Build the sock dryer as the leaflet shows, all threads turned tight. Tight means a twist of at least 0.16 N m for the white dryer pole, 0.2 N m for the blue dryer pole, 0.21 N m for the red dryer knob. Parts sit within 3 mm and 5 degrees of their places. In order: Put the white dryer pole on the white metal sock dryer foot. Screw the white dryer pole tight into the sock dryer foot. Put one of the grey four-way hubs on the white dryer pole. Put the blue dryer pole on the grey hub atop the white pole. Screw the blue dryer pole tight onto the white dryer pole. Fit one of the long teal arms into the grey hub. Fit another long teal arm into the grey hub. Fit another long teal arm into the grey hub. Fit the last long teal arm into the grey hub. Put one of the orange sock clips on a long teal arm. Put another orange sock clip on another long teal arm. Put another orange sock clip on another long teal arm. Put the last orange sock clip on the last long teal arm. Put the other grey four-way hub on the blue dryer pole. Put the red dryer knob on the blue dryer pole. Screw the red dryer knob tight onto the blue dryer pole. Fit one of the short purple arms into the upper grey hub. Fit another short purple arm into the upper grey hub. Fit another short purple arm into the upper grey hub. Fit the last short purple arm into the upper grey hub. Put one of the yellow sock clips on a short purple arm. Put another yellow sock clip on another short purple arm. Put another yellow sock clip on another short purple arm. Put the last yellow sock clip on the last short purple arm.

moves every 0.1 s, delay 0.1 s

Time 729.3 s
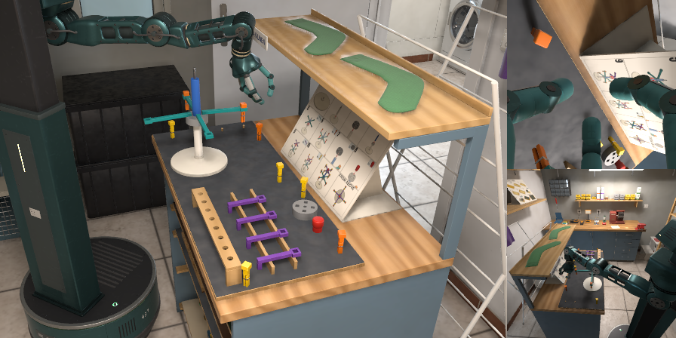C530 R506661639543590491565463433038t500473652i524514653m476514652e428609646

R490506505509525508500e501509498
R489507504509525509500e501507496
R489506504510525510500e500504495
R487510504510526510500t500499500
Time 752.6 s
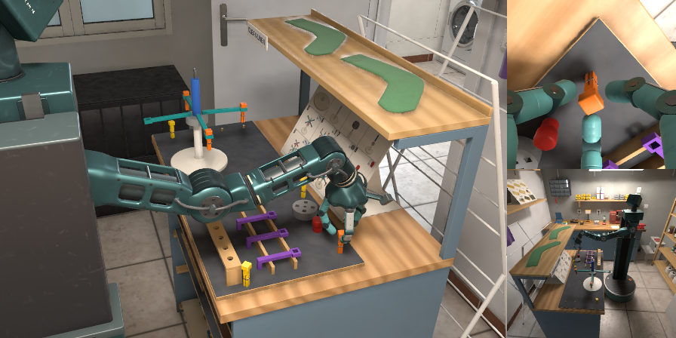C530 R554688498500600500417500444032t500476652i521512652m479512652e478644469

Rt500504500i496498500m503498500
Rt500505500m504498500
Rt500506500i496497500m504497500
Rt500505500i496498500m504498500
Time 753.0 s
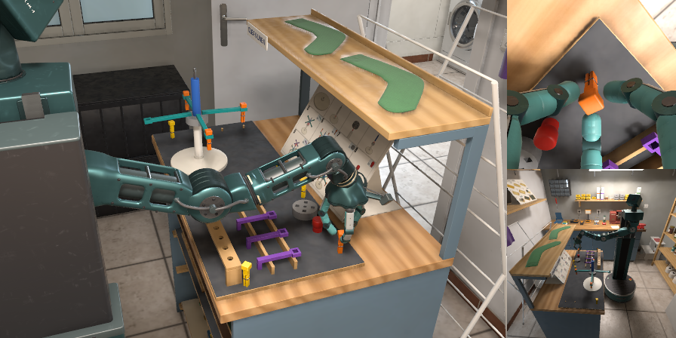C530 R554688498500600500417500444023t500481653i517510652m482510652e478644469

Rt500505500i496498500m504498500
Rt500500499i496498500m500500499
Ri496498500m500500499
Rt500503499i499499499m503498499
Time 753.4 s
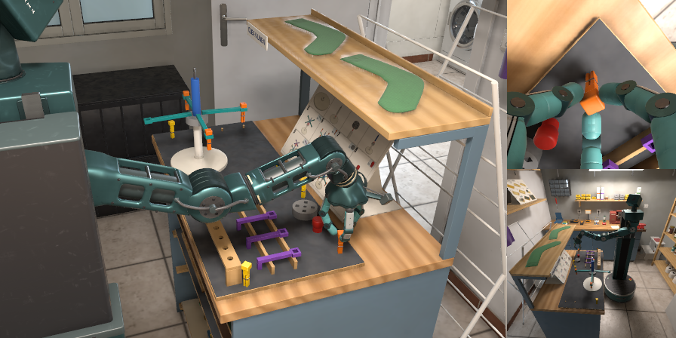C530 R554688498500600500417500444019t500482652i514508653m483510652e478644469

Rt500507498i496498497m507496497
Rt500508498i495497497m509494497
hold
Rm508495496
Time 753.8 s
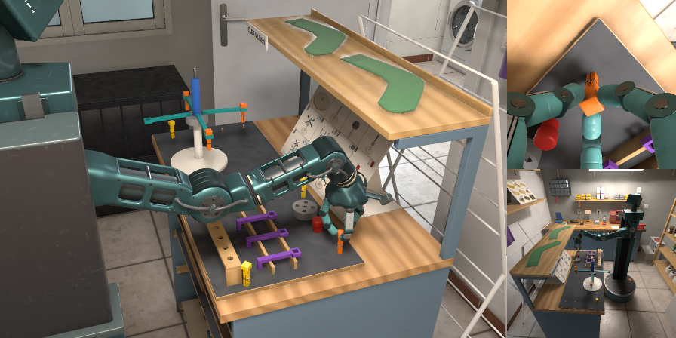C530 R554688498500600500417500444016t500484653i513507652m484509653e478644469

Rt500507497m509494496
Rm509494496
R499497501500499500500i495497497m509494496
R498486503500498500500m509494496
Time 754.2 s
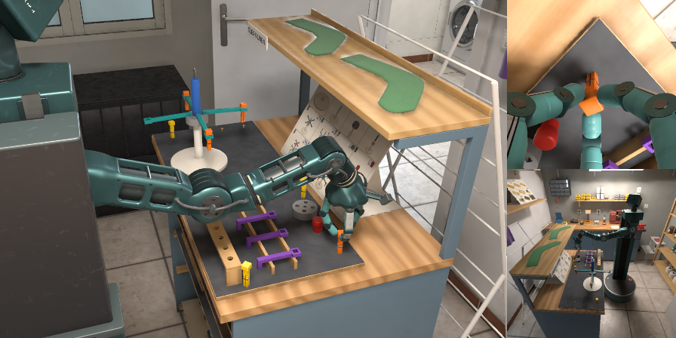C530 R554688498500600500418500443016t500484653i513507652m484509653e478644469

R496475508500497500500i494497497m509494495
R489470521500491501500m509494495
R480472535500485502500
R474475544500481501500
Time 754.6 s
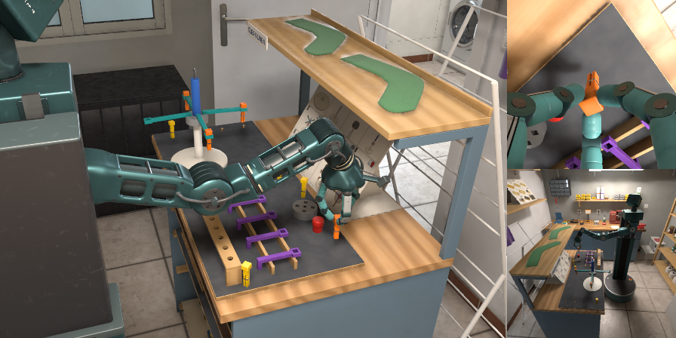C530 R550677507499600500426499433016t500484653i512507651m484509653e478640474

R470477547499479501500m508494496
R468479547500479500500m508494496
R466480546500479500500m508493496
R464482544500479501500i495497498m508493496
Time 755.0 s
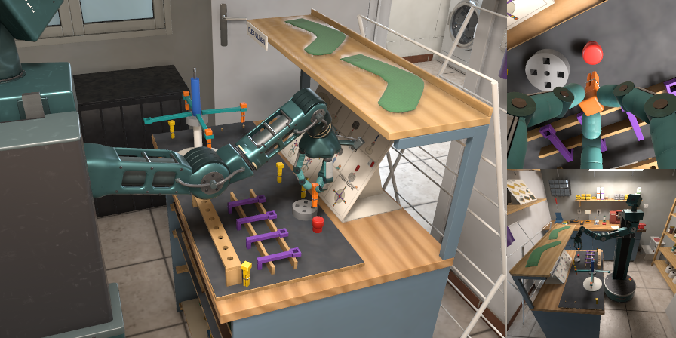C530 R538669524499600499446499416016t500484653i512507651m484509653e476638481

R463481543500479501500m508493496
R461482542501479501500t500508496m508493495
R459482542501480500500m508493495
R459482540500481500500m508493495
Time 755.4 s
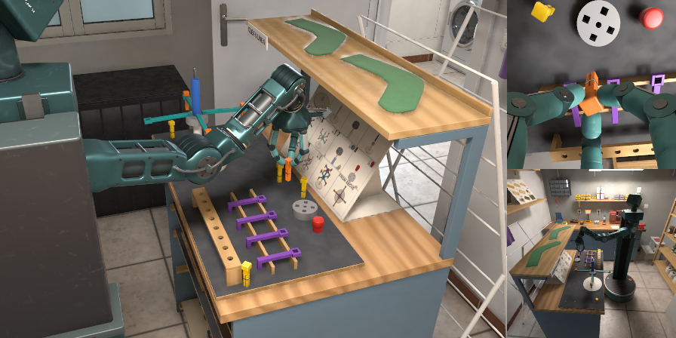C530 R522661542499600499474499403016t500484653i513507652m484509653e471635492

R458482540500481501500m508493496
R458480538500482501500m508493496
R458479538501483500500m508493496
R458478536501484500500m508493495
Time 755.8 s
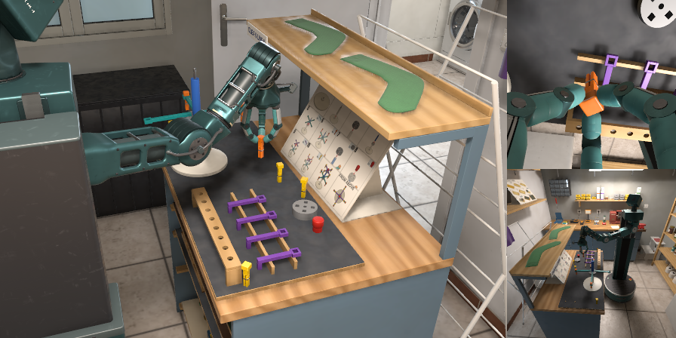C530 R502652561500600499504499400016t500484652i512507652m484509652e462629505

R457478535501485500500m508493495
R456478534501485499500m508493496
R454479533501485499500m508493496
R452482531501485500500m508493496
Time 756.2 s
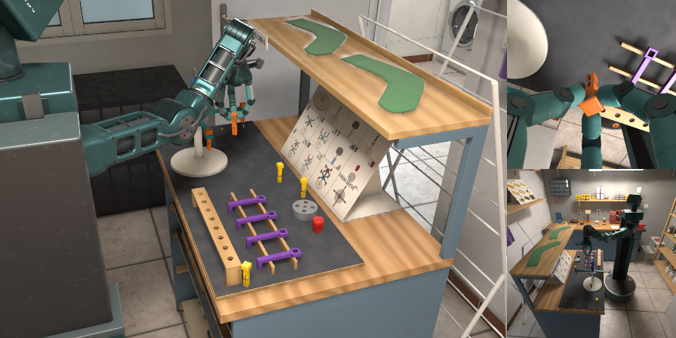C530 R483643575501600500527500404016t500484652i512507652m484509652e454621514

R450484528501485501500m508492496
R448488524500484501500m508492496
R446491522499483501500m508492496
R444494520499483500500i495498498m508492496
